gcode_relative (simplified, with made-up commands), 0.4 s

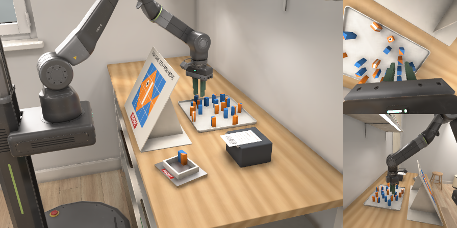R 630 25 80, 0 1 -100, -52 85 0, 26. Base. Camera 163 -1298 650, 23 87 -43, 96 -27 -3

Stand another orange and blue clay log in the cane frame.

G91 G1 X-1.2 Y0.8 Z-20.4
